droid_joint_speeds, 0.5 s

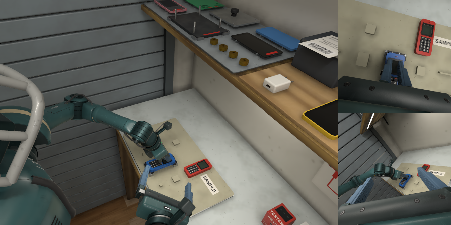R joints 21 18 -21 136 -125 65 16, 398 1 279, 46 87 -19, 78 -49 -39, 110. L joints 47 52 -60 113 -139 79 59, 495 243 53, 46 4 -89, 8 -100 0, 14. Torso joints 441. Base. Camera 252 -339 832, 30 70 -65, 93 -37 2

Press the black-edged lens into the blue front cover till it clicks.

[0.00, 0.00, 0.00, 0.02, 0.00, 0.00, 0.01, 0.00, 0.03, 0.02, 0.03, 0.05, 0.04, 0.06, 0.00, 0.87, 0.000, 0.000, 0.000, 0.000]
